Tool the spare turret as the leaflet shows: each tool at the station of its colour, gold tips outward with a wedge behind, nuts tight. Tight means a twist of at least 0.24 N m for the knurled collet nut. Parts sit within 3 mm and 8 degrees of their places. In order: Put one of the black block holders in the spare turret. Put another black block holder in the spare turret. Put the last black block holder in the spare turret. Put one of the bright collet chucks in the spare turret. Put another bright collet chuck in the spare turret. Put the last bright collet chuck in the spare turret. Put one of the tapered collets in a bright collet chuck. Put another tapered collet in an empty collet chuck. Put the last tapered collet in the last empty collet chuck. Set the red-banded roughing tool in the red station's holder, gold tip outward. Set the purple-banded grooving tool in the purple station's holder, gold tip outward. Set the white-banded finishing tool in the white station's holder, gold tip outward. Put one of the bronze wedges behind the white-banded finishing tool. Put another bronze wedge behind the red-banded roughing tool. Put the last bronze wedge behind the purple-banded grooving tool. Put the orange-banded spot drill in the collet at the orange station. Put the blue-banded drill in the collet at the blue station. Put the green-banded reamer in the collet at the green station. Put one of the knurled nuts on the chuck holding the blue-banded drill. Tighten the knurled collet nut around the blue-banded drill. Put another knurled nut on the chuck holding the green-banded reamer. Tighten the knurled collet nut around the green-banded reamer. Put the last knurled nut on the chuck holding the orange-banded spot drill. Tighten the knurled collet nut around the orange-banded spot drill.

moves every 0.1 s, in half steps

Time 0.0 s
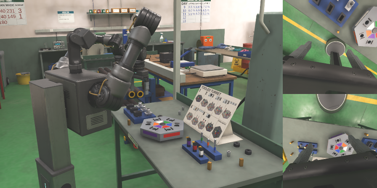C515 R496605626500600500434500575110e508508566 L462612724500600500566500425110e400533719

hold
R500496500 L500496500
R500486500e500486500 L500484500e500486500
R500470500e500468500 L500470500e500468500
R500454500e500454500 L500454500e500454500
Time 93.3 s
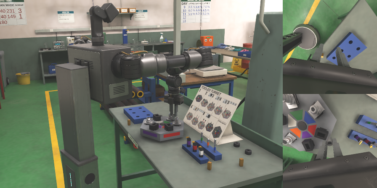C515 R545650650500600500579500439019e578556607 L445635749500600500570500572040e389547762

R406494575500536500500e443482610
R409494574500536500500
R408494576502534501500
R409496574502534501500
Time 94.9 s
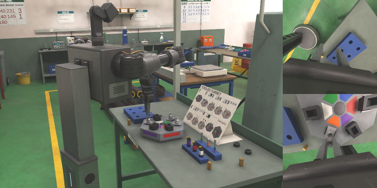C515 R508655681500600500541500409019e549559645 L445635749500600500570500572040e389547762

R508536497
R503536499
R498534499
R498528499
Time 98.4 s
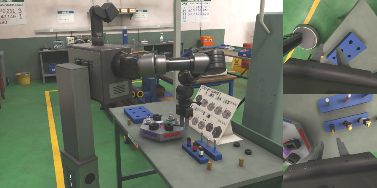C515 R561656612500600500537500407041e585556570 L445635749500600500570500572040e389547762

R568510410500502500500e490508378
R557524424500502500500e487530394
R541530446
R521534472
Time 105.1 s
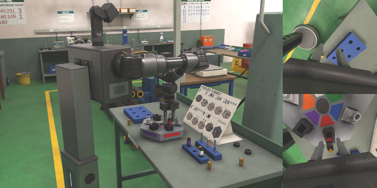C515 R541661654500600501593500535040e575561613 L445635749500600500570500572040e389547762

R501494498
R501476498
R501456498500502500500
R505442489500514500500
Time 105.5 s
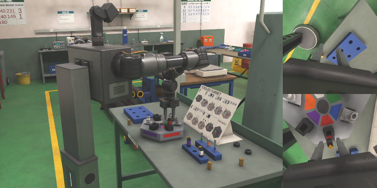C515 R542657653500600501594499535040e575558612 L445635749500600500570500572040e389547762

R513440475499528502500
R525458457499548502500
R534482441499564502500e523484436
R540504432500574500500
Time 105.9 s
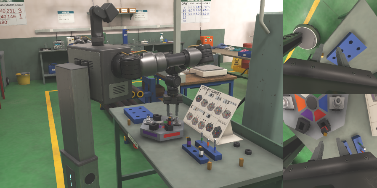C515 R547649645500600501600500501040e579552603 L445635749500600500570500572040e389547762

R543512431500576500500
R541518431500578500500
R540518432498576499500
R540518432498578499500
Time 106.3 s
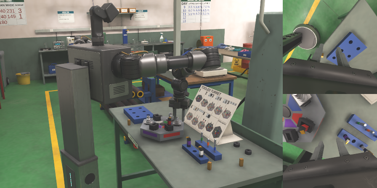C515 R555652631500600500587500451040e583555588 L445635749500600500570500572040e389547762

R540520432500578500500
R540522432500576500500e509512414
R540524434500574500500
R536532443500564500500
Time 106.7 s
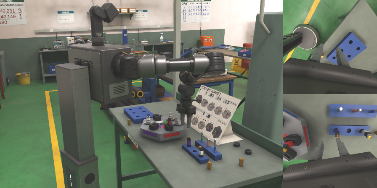C515 R562656620500600501557500418040e585558572 L445635749500600500570500572040e389547762

R526538455500552500500
R516538472500532500500
R507532488
R503518499
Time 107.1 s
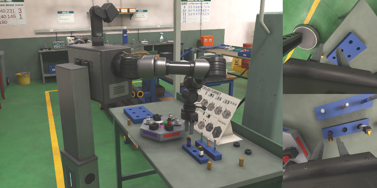C515 R566664614500600501535501406040e585563565 L445635749500600500570500572040e389547762

hold
R499500502
hold
hold
R501514498
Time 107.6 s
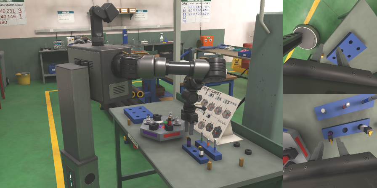C515 R565664614500600501535500406040e585564565 L445635749500600500570500572040e389547762

R501528498
R501544498497500501500
R501550498
R501548498500500500500
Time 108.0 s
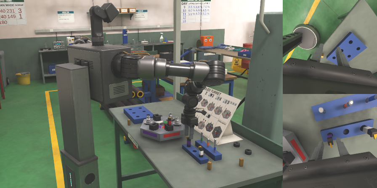C515 R566670614500600500535500406040e585569566 L445635749500600500570500572040e389547762

R500538500e498520504
R498522499
hold
hold
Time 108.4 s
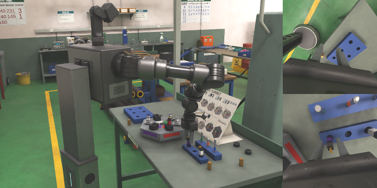C515 R566676613500600500535500406040e584571567 L445635749500600500570500572040e389547762

hold
R500500500500500500460
hold
hold
hold
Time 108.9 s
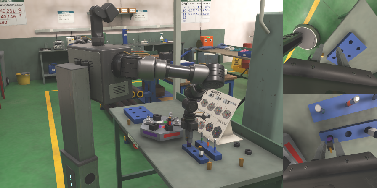C515 R566676613500600500535500406020e584571567 L445635749500600500570500572040e389547762

hold
hold
R500492500
R500482500
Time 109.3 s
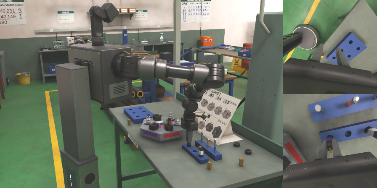C515 R566676613500600500535500406016e584571567 L445635749500600500570500572040e389547762

R500468500
R500462500
R493450506500498500500
R482438516500496500500
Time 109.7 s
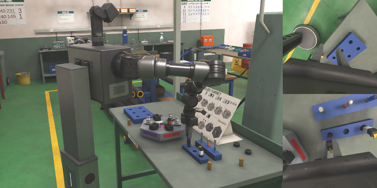C515 R565668614500600500536500407016e585567566 L445635749500600500570500572040e389547762

R463432534500490500500
R440440552500482500500e500460574
R424452569500476500500
R416460577500474500500
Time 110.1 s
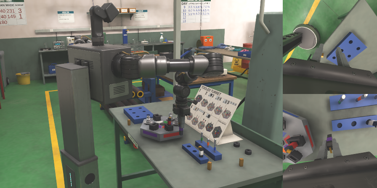C515 R554657624500600500547500412016e585560578 L445635749500600500570500572040e389547762

R414466578499474502500
R414468576499474502500
R414468576500474500500
R415468574500474500500e454474620
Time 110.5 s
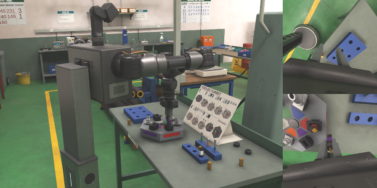C515 R537651639500600500562500421016e580557601 L445635749500600500570500572040e389547762

R413468575500474500500
R414470576500474500500
R421480570502476501500
R434496561502480501500
